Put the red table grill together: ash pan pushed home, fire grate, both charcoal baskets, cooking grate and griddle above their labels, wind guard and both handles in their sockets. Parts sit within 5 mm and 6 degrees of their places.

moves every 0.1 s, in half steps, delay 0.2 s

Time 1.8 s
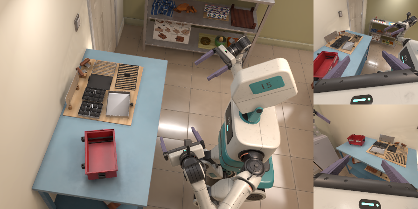C553 R584786524420544460462515591128e650824582 L545767413488549586594477526128e585797328

hold
R500494500 L500494500
R500482500e500482500 L500482500e500482500
R500466500e500466500 L500466500e502466499
R500454500e501452502 L500452500e498456501
R500452500e500450503 L500452500e495456503
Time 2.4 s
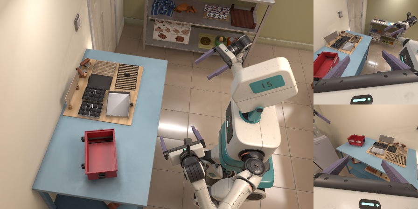C553 R584783524420544459462515591128e650822583 L545764413488549586594477526128e585795329

R500456500e498454501 L500456500e497458502
R500460500e500460500 L500460500e500460500
R500462500e500462500 L500462500e502462499
R500464500e500466500 L500466500e502464499
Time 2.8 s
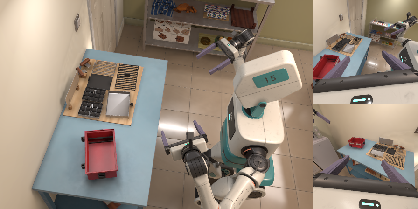C553 R584773524420544460462515591128e650811583 L545754413488549586594477526128e584785329

R500472500e499474496 L500472500e505470497
R500486500e501490494 Le507482495
hold
hold
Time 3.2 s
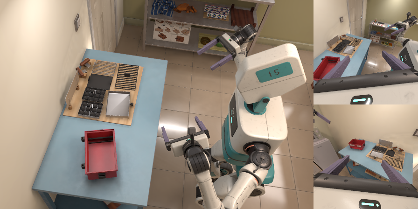C553 R584766524420544460462515591128e650804583 L545747413488549586594477526128e584777329

hold
hold
R497514500500496497460
R492532499504490495460
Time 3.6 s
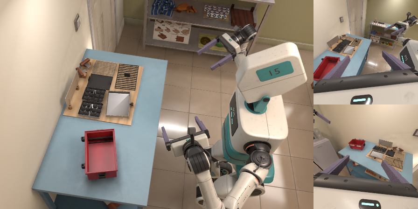C553 R584766524420544460462515591128e650804582 L545747413488549586594477526128e585777328

R486558498509482489460
R483582497514476485500
R480596500516474484500
R478602501516472484500
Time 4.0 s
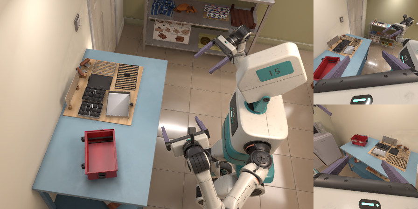C553 R582775524427551454454513588128e650808581 L545747413488549586594477526128e585777328

R478602501518472484500
R478600501520472486460
R478600501521470488460e516498498
R480600502521470488460
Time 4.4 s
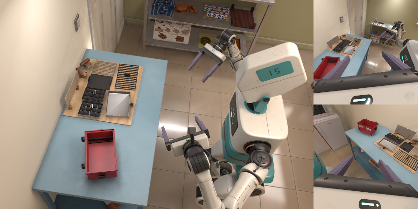C553 R577797523445564447437509577091e652816577 L545747413488549586594477526128e585777328

R480600502522472489500
R478600503521472492500
R477596506523472494500
R479586505521476495500
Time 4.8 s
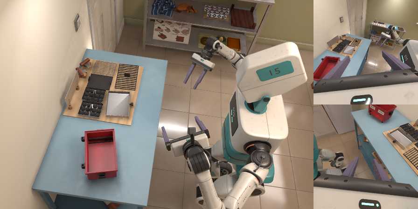C553 R572820523463576447421505562048e654815577 L545747413488549586594477526128e585777328

R483564504515482497500
R488540504512488499500
R492516503
hold
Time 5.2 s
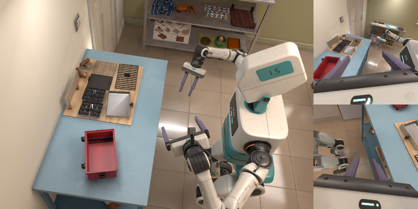C553 R569837524475584452412501548048e651808580 L545747413488549586594477526128e585777328

hold
R500500500
hold
B500500497
B500500487
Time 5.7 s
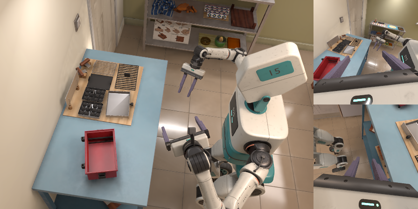C553 R568838525475585453412500547048e651807581 L545747413488549586594477526128e585777328

B500500472
R501500502 L500500503 B500500458
B500500447
R501500502 B500500438
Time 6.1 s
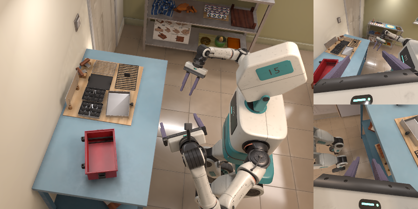C553 R573838529472585455415500552048e656807581 L543747419493549587595477521128e580777331

B500500431
L501500502 B500500428
B500500427
R502500499 B500500430
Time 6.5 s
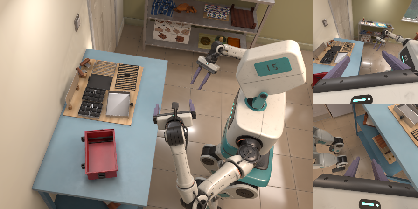C553 R590838543464585461426500567048e680807578 L539747441510549587597477502128e560777346

B500500436
R500500500 B500500445
B500500456
L499498498 B500500470
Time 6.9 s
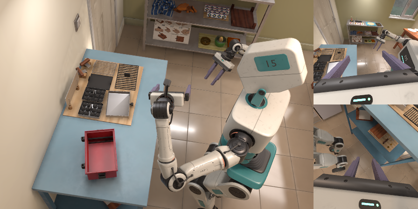C553 R611838553457585469441500581048e707808568 L541747464527549583596477482128e541777367

R499500498 B500500484
L498500497 B503500495
R497500500 B512500501
B525500501
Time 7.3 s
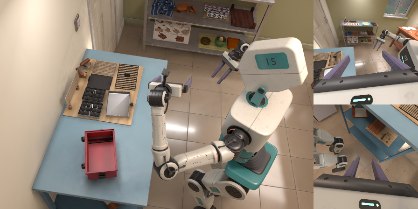C553 R619838556455585473448500585048e719808562 L542747473534549580594477475128e533776379

B538500500
B549500500
B557500501
R500500500 B561500501
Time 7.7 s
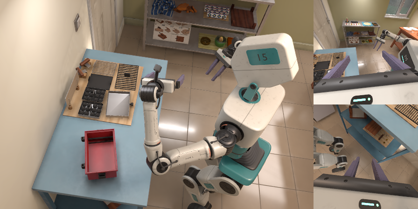C553 R609838563455585473448500585048e711807568 L532747479533549580594477475128e526777384

B562500500
B561500500
B557500500
B549500501
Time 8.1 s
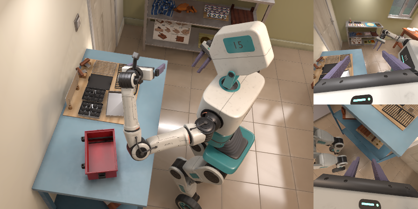C553 R587838579455585473448500585048e689807584 L510747495533549580594477475128e505777399

B539500501
B528500500
B515500500
B504500502
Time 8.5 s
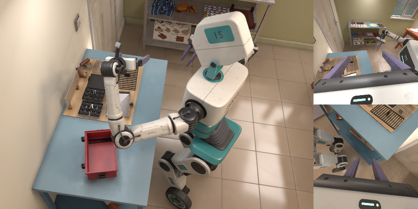C553 R570838591455585472447500585048e671807597 L494747506533549580594477475128e487777412

B499500508
B498500518
B500500528
R497500500 L499500498 B501500537
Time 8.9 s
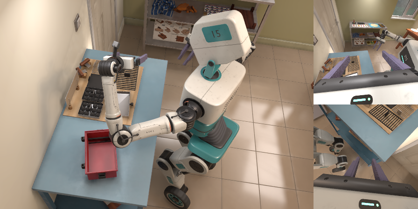C553 R567838591455585472446500584048e667807600 L492747506532549581594477477128e484777413

B501500545
B500500552
R499500498500498500500 L500500497 B500500559
B500500565
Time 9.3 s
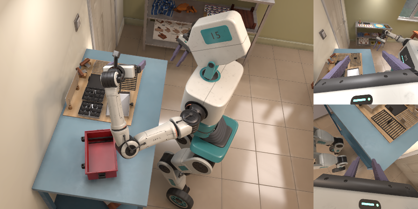C553 R554838586459585466436500577048e654807606 L490747492522549584597477488128e493777401

B500500571
B500500575
B500500578
B500500580
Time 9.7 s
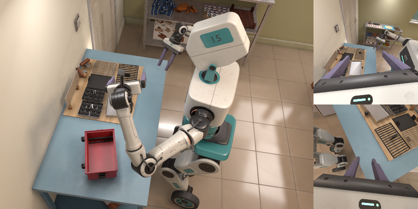C553 R534838574467585459422500562048e629806614 L491747469505549587597477508128e511777381

B500500581
B500500581
B500500579
B500500576
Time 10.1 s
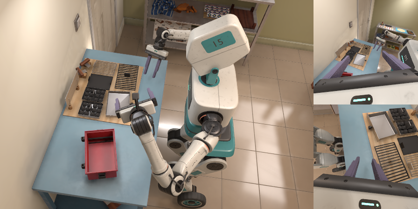C553 R514838555478585452409500541048e597806617 L497747443483549586592477531128e538777362

B500500573
B500500569
B500500563
B500500556
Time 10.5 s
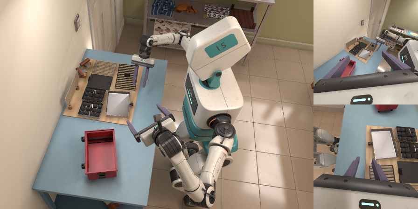C553 R500838534490585448402500519048e566806612 L509747420464549579583477551128e568777351

B500500548
B500500540
B500500532
R500500503 L498500501 B500500523
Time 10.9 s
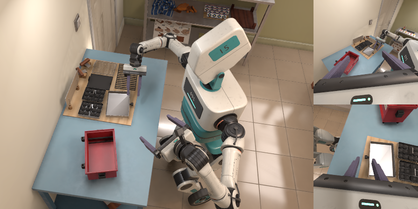C553 R494838516498585447400500503048e545806604 L521747406452549573573477564128e592777347

B500500513
R501500502500502500500 L498500504
hold
R500500500 L500500500
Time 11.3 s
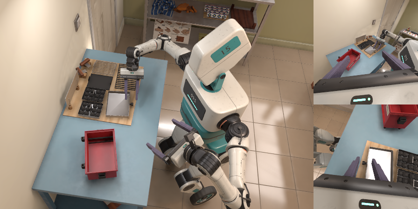C553 R492838510501585447400500497048e536807600 L526747401448549570569477568128e602777347

hold
hold
L500500500
hold
hold
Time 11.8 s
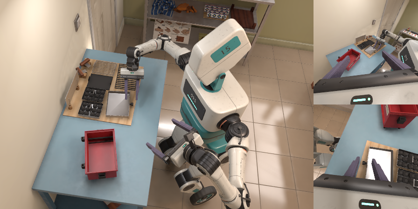C553 R492838510501585447400500498048e536807600 L525747402448549570569477568128e602777347

R500520497
R500542497
R500554497
R499552498
R500540500
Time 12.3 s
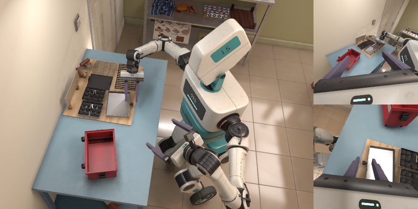C553 R492845510501585447400500498048e539810599 L525747402448549570569477568128e602777347

R500526500
R500512500
hold
hold
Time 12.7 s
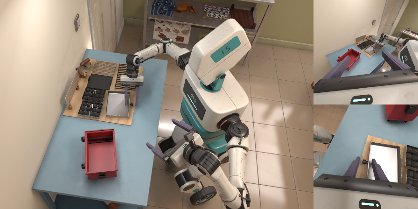C553 R492851510501585447400500498048e540812599 L525747402448549570569477568128e602777347

R500500500500500500460
R500500500500500500460
R500500500500500500460
hold
R500500500500500500469
hold
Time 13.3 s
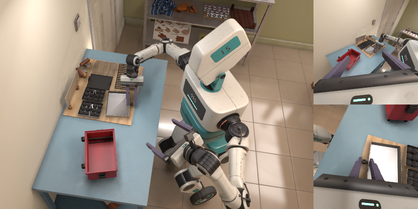C553 R492851510501585447400500498026e541812599 L525747402448549570569477568128e602777347

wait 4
R500474500
R503450493
R508430470
R519426447498496501500
